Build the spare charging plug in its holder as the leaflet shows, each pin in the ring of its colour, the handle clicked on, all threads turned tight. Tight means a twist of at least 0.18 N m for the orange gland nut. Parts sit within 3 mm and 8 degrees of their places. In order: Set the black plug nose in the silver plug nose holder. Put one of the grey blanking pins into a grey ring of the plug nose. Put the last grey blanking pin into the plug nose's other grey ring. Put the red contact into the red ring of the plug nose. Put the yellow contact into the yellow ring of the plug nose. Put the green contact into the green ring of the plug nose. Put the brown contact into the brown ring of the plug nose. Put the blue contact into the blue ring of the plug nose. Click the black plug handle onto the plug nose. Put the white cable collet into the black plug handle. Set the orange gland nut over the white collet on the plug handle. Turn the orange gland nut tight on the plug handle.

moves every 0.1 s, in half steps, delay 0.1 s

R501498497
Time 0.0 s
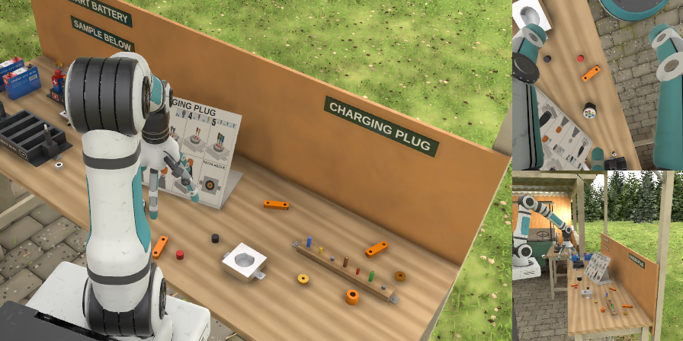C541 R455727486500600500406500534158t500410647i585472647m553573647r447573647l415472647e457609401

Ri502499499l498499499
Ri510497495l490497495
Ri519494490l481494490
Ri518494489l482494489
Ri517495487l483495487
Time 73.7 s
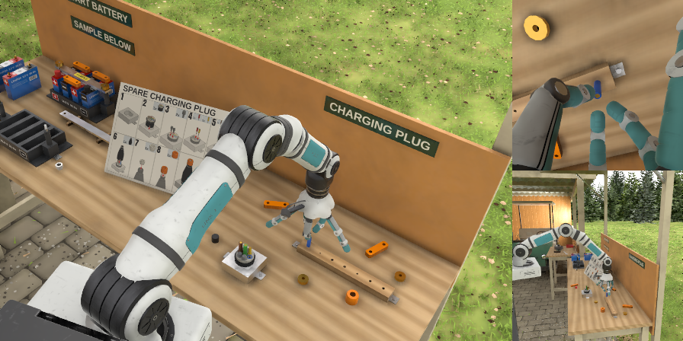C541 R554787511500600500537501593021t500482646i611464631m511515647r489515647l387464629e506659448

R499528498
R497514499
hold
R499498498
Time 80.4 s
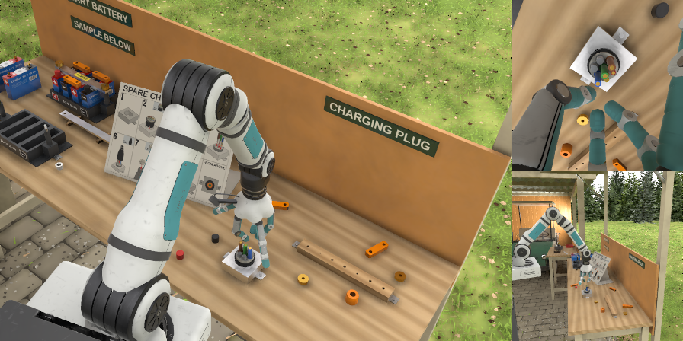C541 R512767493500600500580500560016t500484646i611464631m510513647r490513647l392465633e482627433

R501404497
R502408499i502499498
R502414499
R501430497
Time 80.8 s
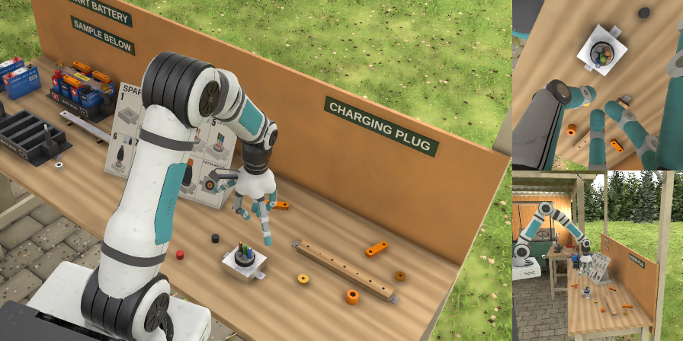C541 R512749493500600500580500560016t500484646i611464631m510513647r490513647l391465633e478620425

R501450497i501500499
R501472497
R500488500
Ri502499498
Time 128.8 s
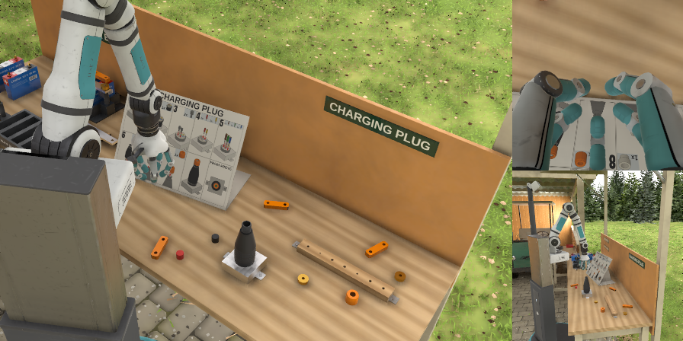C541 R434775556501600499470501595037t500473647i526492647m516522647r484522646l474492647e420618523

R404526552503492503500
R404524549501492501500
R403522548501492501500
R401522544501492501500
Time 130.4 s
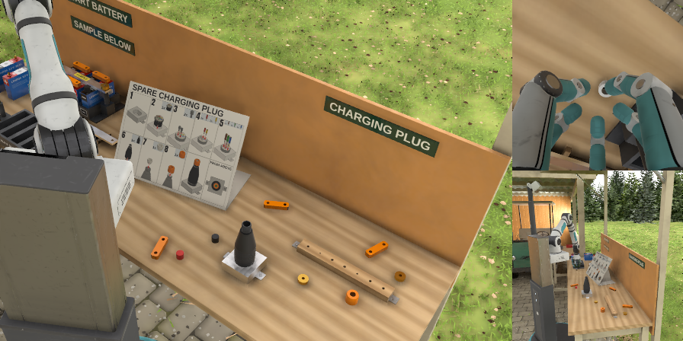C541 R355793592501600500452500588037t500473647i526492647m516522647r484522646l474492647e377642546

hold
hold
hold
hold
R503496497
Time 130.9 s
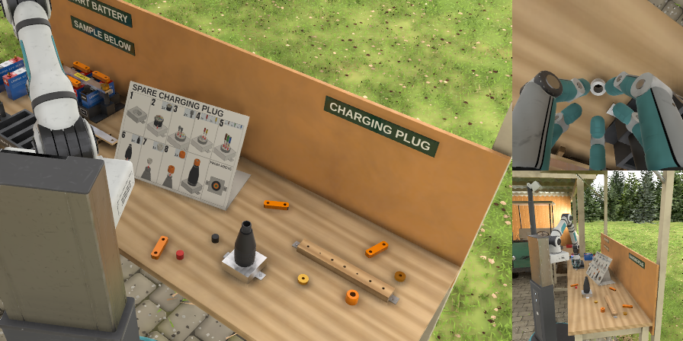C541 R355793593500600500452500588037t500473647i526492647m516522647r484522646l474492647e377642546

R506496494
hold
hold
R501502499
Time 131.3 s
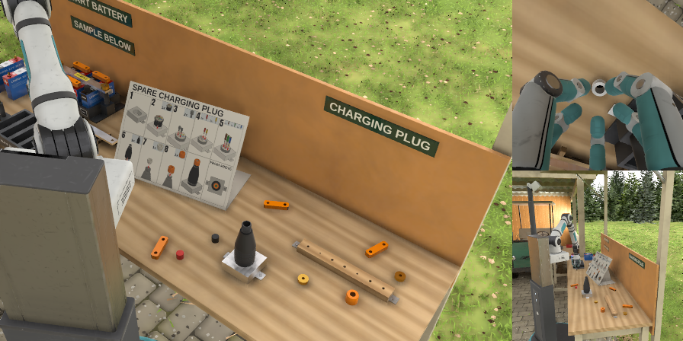C541 R355793592500600500452500588037t500473647i526492647m516522647r484522646l474492647e377642546

R499524501
R497544503
R497544500
R499530499
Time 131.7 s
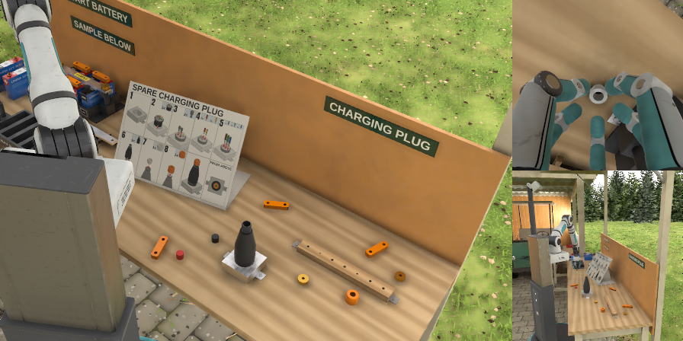C541 R355799593500600500452500588037t500473647i526492647m516522647r484522646l474492647e376646549

R501518499
R503512497
hold
hold
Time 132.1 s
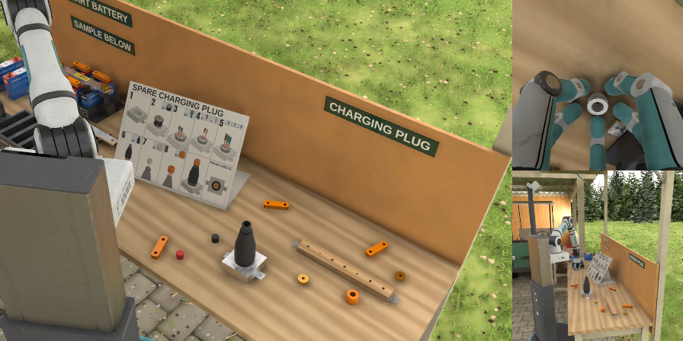C541 R354804593500600500452500588037t500473647i526492647m516522647r484522646l474492647e375650551

hold
Rt500504500i496501500m497497500r502498500l504501500
Rt500505500i495502500m497496500r503496500l505501500
Rt500505500i494502500m497495500l505501500
Rt500505500i494502500m497495500r503496500l505502500
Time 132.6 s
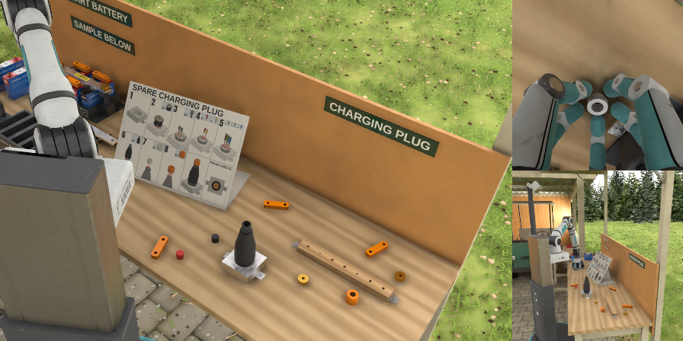C541 R354803593500600500452500588029t500478647i522493647m513518647r487519646l478493647e375650551

Rt500505500i494502500m496495500r503496500l505502500
Rt500505500i494502500m496495500r503496500l505502500
Rt500505500i494502500m496495500r503496500l505502500
Rt500501500i498500499m499499499r501498500l501500499
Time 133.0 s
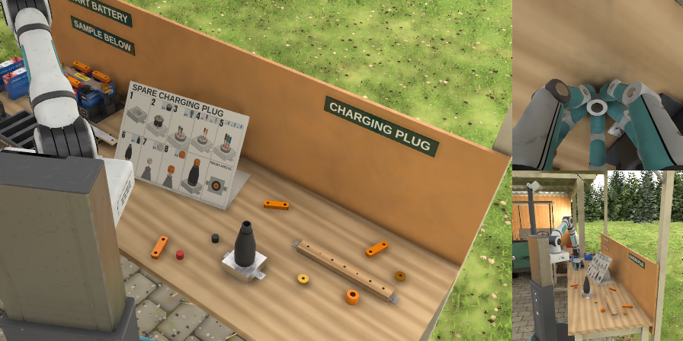C541 R354803593500600500452500588020t500482647i517495648m510514648r489515647l482494647e375650551

Rt500505497i492503495m495493495r504494496l508503495
Rt500510494i485505491m491487490r508488492l515505491
R501500499t500513492i481506488m488483488r511485489l519506489
hold
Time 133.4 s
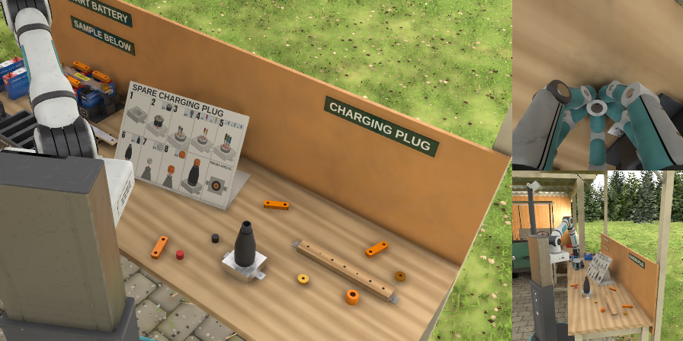C541 R354804593500600500452500588017t500484646i515495647m509513647r490514646l483494646e375650551

R503490497
R503476497i483507489
R511462491
R527454481
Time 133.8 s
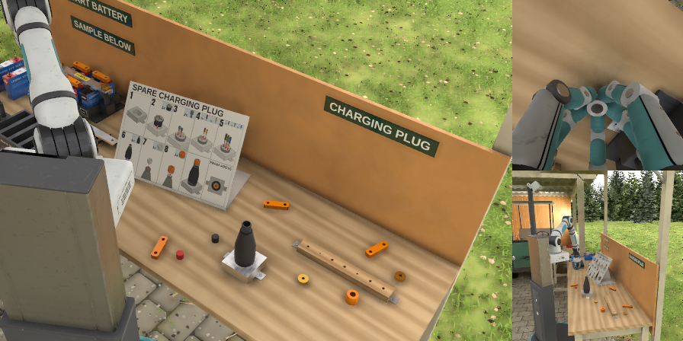C541 R355799592500600500452500588017t500484646i514495647m509513647r490514646l484494646e376647549

R549452470
R572456458
R587462451
R591466449m490483488r510485489l517507489
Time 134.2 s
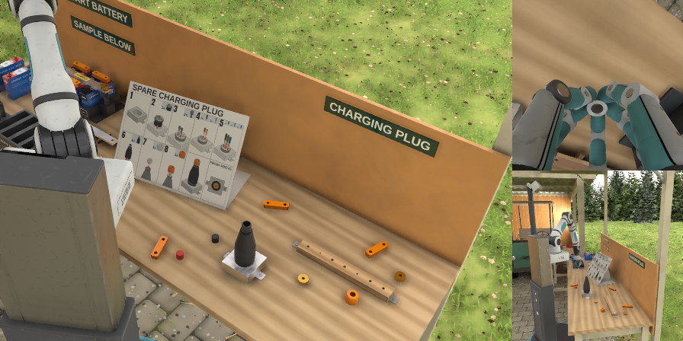C541 R369790585500600500452500588017t500484646i515495647m509513647r490514646l484494646e385635543

R593470448
R593472448
R594472449
R594472452
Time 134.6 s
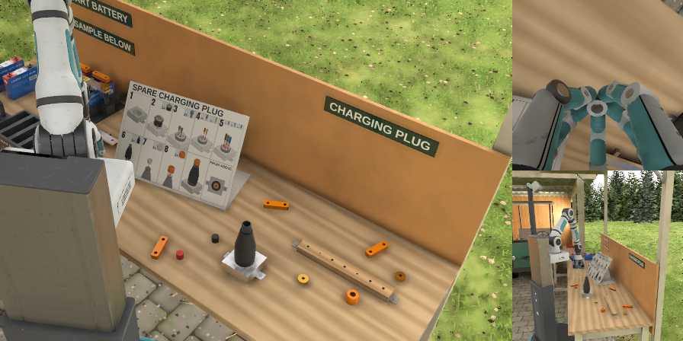C541 R389784574500600500452500588017t500484646i515495647m510513647r490514646l484494646e397627537

R596472454
R594472455
R596472456
R597470458
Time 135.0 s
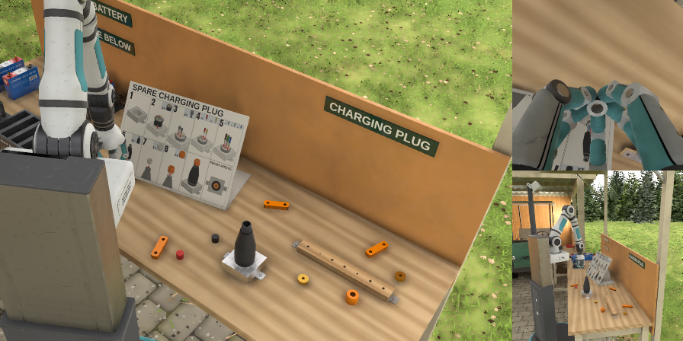C541 R409778564499600500452499588016t500484646i515495647m510513647r490514646l484495646e409620529

R597468461
R597466461
R596464459i483508489m490484489r509485490l516507490
R594462461
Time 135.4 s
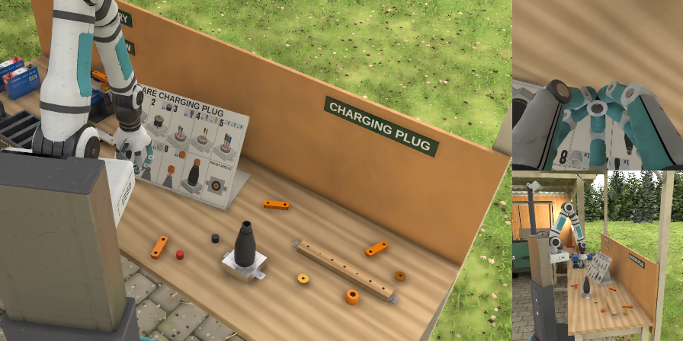C541 R430771556499600500452499588017t500484646i515495647m510513647r490514646l484495646e418615517

R594462458
R593462454
R590466451
R588468447
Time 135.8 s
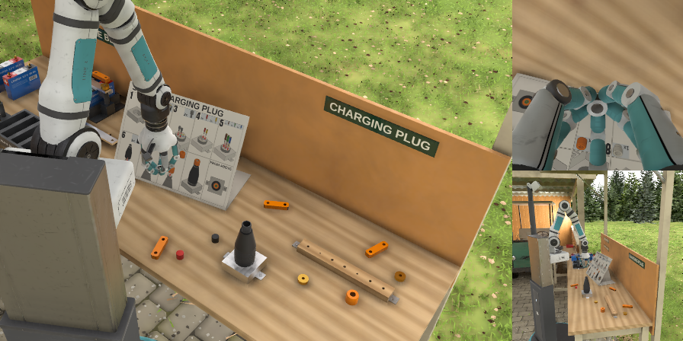C541 R449764546499600501452499588017t500484646i515495647m510513647r490514646l484495646e423612505

R588472441
R587478437
R584482434
R584484431
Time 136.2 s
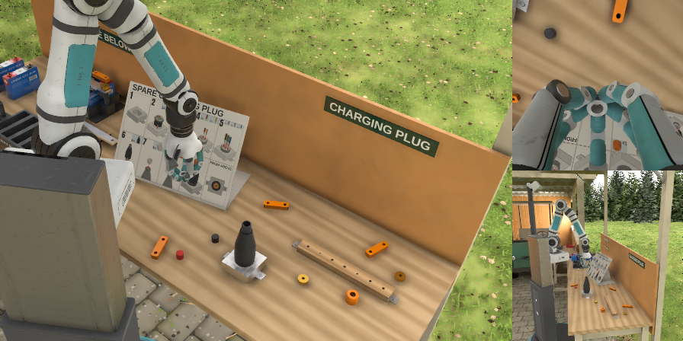C541 R466759535499600501452499588017t500484646i515495647m510513647r490514646l484495646e425611499

R584486431
R583490430
R581494428
R581496426
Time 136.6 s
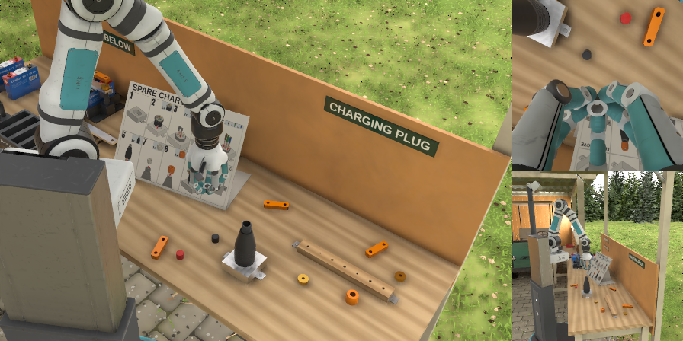C541 R485757517500600501452499588017t500484646i515495647m510513647r490514646l484495646e431611493

R581496426
R581498426
R576500431
R562502440
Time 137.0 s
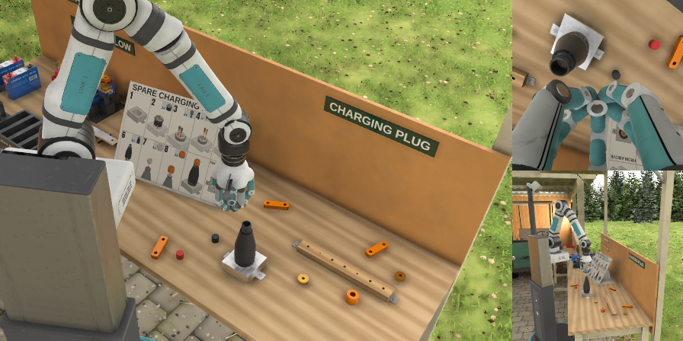C541 R500756503500600501452499588017t500484646i515495647m510513647r490514646l484495646e438613490

R546504456
R527508476
R511508491
R501504499
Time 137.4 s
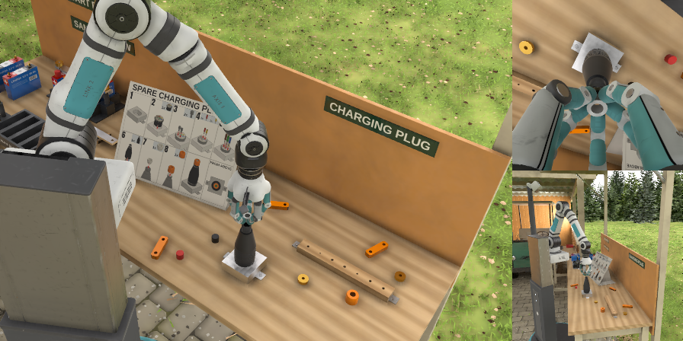C541 R509758495500600500452500588017t500484646i515495647m510513647r490514646l484495646e445616487

hold
hold
Ri483508489r508484490l516508491
hold
R497500503
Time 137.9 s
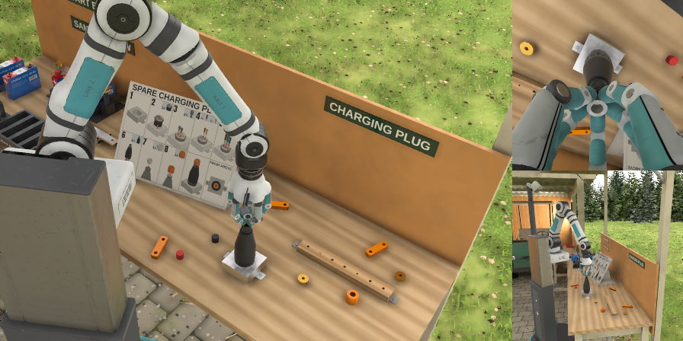C541 R509758495500600500452500588017t500484646i515496647m509513647r490514646l483495646e445616487

hold
hold
hold
R496504499
R496508499
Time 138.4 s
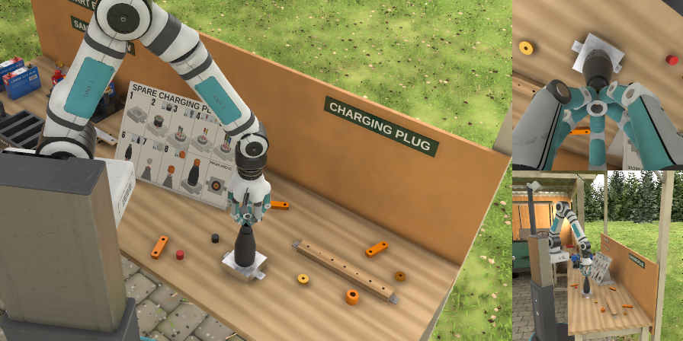C541 R508759495500600500452500588017t500484646i515496647m509513647r490514646l483495647e446616487

R496510499
R497510500
R499512499
R500512500i482506489r510484489l517508489
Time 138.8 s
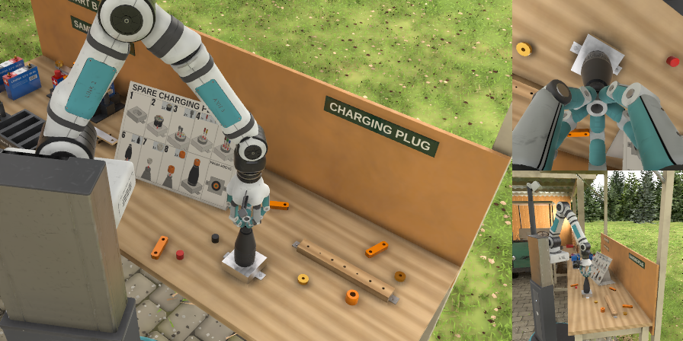C541 R508761495500600500452500588017t500484646i515496647m509513647r490514646l483495647e447617487

R500510500
R499506501
hold
hold
hold
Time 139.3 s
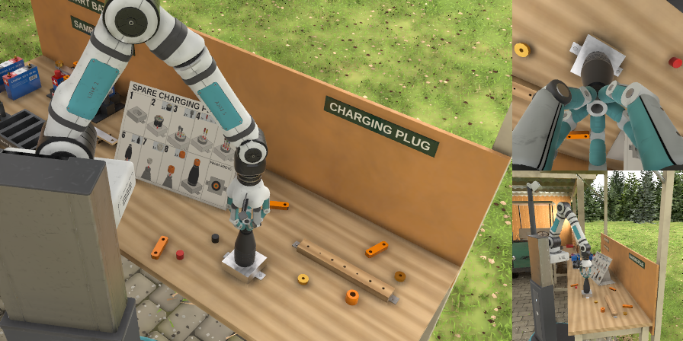C541 R508763495500600500452500588017t500484646i515495647m510513647r490514646l483495646e449618488

Rt500506497i491504495m495491495r505492495l509504495
Rt500499500i499500500m500499500r500499500l501500500
Ri501500500m500501500r500501500l499500500
Rm500501500
Rt500500499i500500499m500501499r500500499l500500499
Rt500499499i501500499m501501499r499501499l499500499
Rt500495500i505498500m503504500r497504500l495499500
Rt500493501i508497500m505506500r495505500l494498500
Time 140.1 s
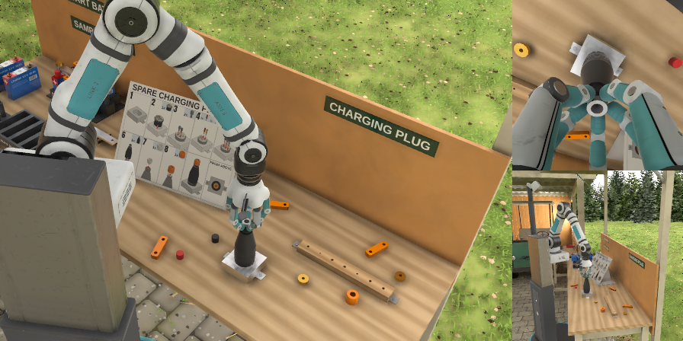C541 R508763495500600500452500588024t500480646i518494646m511516646r488517646l480494646e449618488

Rt500495501i506498500m503504500r497504501
Rr499501500l498499500
R499490499i501500500
R499476499r500499500l501500500
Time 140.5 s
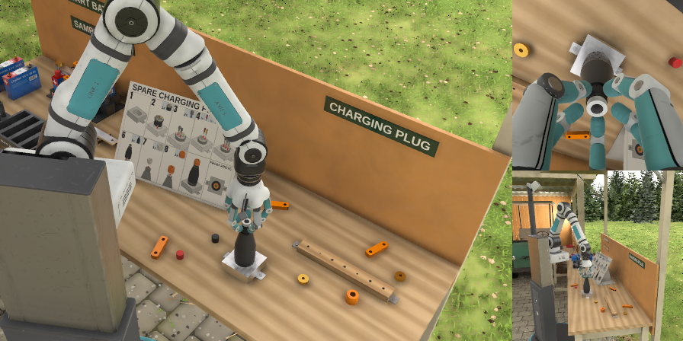C541 R508762495500600500452500588033t500476647i523492646m514520646r485520646l476492646e448617488

R500466500
R504464499
R521468493t500496500i503499500m502503500r498503500l496499500
R546476481503500500500t500493500i507498500m504506500r496506500l493498500
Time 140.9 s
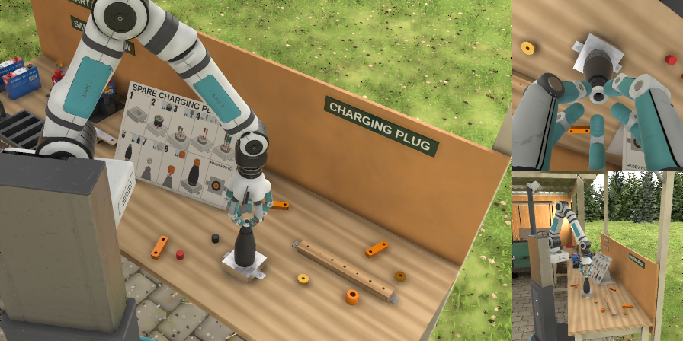C541 R510755495500600500452500588034t500475647i524492646m515520646r485520646l476492646e444615487

R572490472506500497500t500492500i507498500m505506500r496507500l492498500
R586508466508500497500t500495500
R592524466508500497500
R589536466508500497500
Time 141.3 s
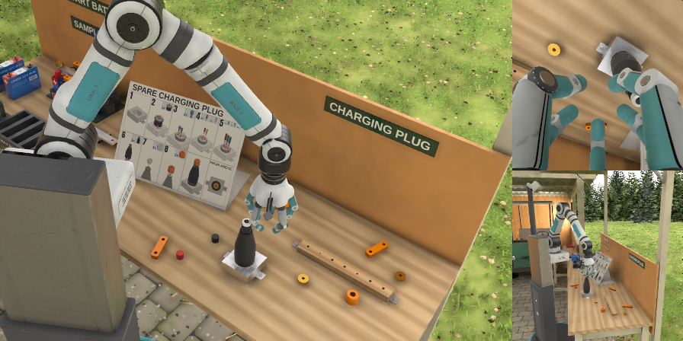C541 R528756488501600506452496588049t500467647i531490646m519526646r481526646l469490646e455621483

R586546469510500496500
R582554471508500494500
R577560472508500494500
R575564472508500494500
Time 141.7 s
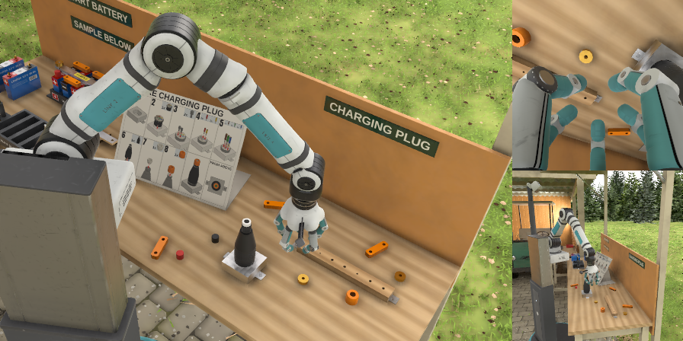C541 R546768482504599512452491587050t500467647i531490646m520526646r481527646l468490646e471634478

R573564474510500496500
R573564474510502496500
R575564475510502493500
R577560472510500493500
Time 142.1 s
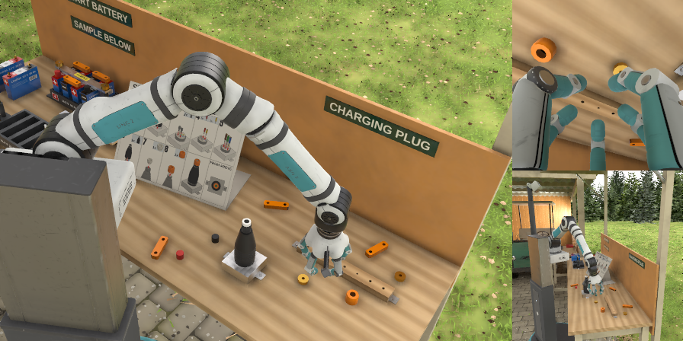C541 R563782476506598520452486586050t500467647i531490646m520526646r481527646l468490646e484652473

R573550471508500494500
R566538472
R552526478503500497500
R535518484
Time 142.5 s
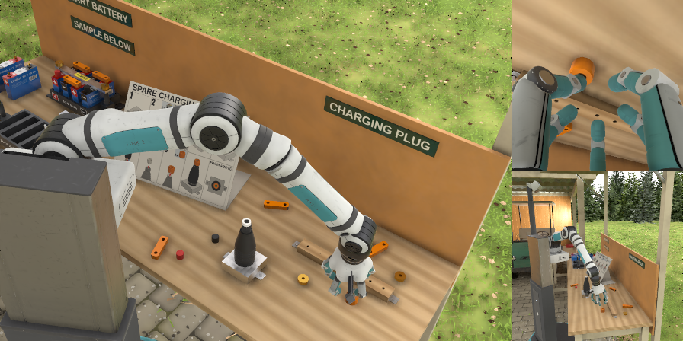C541 R577791470508597524451483585050t500467647i531490646m520526646r481527646l468490646e491670469

R518510490
R506502497
hold
hold
R500514503
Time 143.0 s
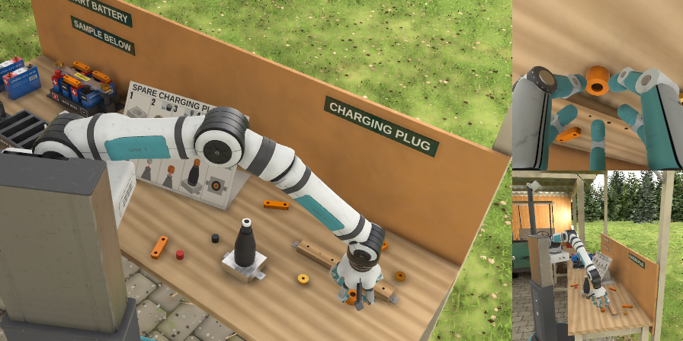C541 R580793469509597524451483586050t500467647i531490646m520526646r481527646l468490646e492674468

R501530501
R501536501
R499530501
R499524501
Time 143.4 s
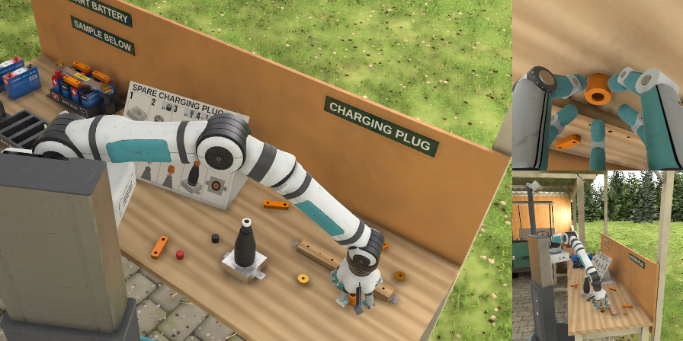C541 R581799469508597524451483586050t500467647i531490646m520526646r481527646l468490646e493680468

R497518500
R499508501
hold
hold
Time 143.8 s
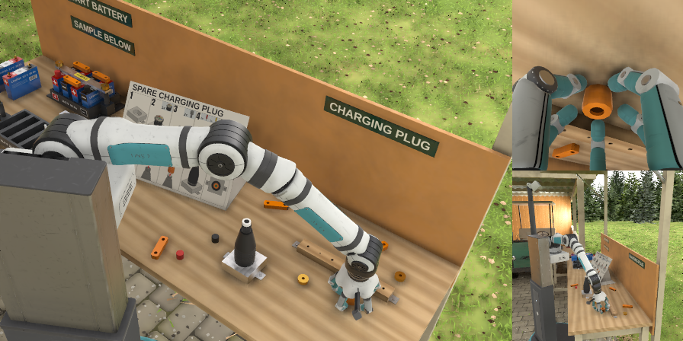C541 R581802469509597524451483586050t500467647i531490646m520526646r481527646l468490646e494682468

R497498500
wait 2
Rt500504500i497501500m498498500r501498500l503500500
Rt500505500i496501500m497496500r502496500l504501500
Rt500505500i496501500l504501500
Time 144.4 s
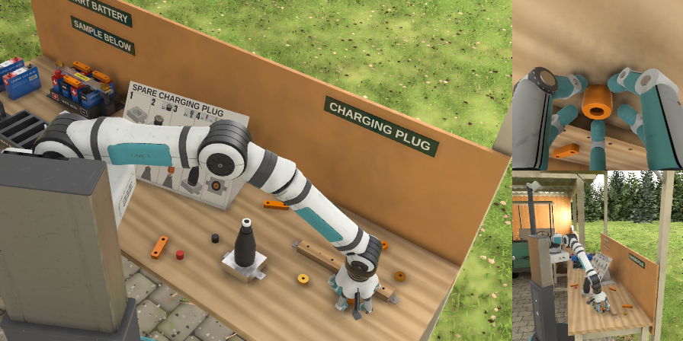C541 R581802469509597524451483586045t500470647i529491646m518525647r482525646l470490646e494682468

Rt500505500i496501500m497496500r502496500l504501500
Rt500505500i496502500m497496500r503497500l504501500
Rt500505500i496502500m497496500r503497500l504501500
Rt500505500i495502500m497496500r503496500l504502500
